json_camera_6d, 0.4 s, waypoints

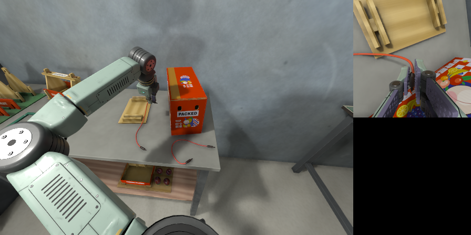R -130 -89 674, -6 42 91, 34 -85 41, 8. Camera 496, 0 -76 -65
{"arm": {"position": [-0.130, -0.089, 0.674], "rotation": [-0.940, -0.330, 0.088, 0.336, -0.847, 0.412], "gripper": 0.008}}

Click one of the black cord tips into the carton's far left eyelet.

{"arm": {"position": [-0.135, -0.166, 0.702], "rotation": [-0.998, -0.043, -0.045, 0.025, -0.935, 0.354], "gripper": 0.000}}
